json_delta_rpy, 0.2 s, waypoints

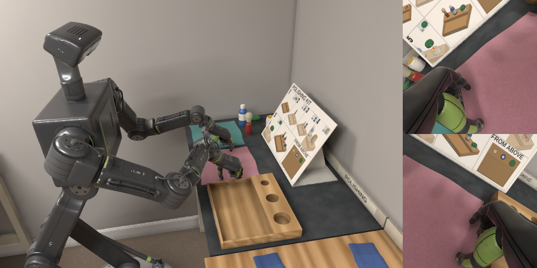R 510 142 15, 0 14 -99, 100 6 0, 40, tips 15 9 124, 15 85 125, 6 44 74, -10 40 66, -21 39 60. L 496 342 15, 1 0 -100, -100 -7 -1, 40, tips 14 -8 124, 15 -84 125, 6 -44 75, -10 -40 67, -21 -39 60. Base. Camera 405 -964 880, 0 86 -51, 100 -3 -7

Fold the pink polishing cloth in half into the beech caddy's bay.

{"right": {"position": {"x": 0.0, "y": -1.1, "z": -3.9}, "rotation": {"roll": -0.3, "pitch": -0.3, "yaw": 0.0}, "thumb": {"thumb_x": 1.0, "thumb_y": -0.3, "thumb_z": 1.0}, "index": {"index_x": 0.9, "index_y": -1.0, "index_z": 0.0}, "middle": {"middle_x": 0.0, "middle_y": 0.0, "middle_z": -0.5}, "ring": {"ring_x": 0.0, "ring_y": 0.0, "ring_z": -0.4}, "little": {"little_x": 0.4, "little_y": 0.2, "little_z": 0.2}}, "left": {"position": {"x": -0.7, "y": 0.3, "z": -4.8}, "rotation": {"roll": 0.0, "pitch": 0.1, "yaw": 0.0}, "grip": 0.41, "thumb": {"thumb_x": 2.0, "thumb_y": -1.9, "thumb_z": 0.9}, "index": {"index_x": 0.0, "index_y": -0.6, "index_z": 0.0}, "middle": {"middle_x": -0.4, "middle_y": 0.1, "middle_z": -0.5}, "ring": {"ring_x": -0.1, "ring_y": 0.0, "ring_z": -0.3}, "little": {"little_x": -0.2, "little_y": 0.0, "little_z": -0.5}}}
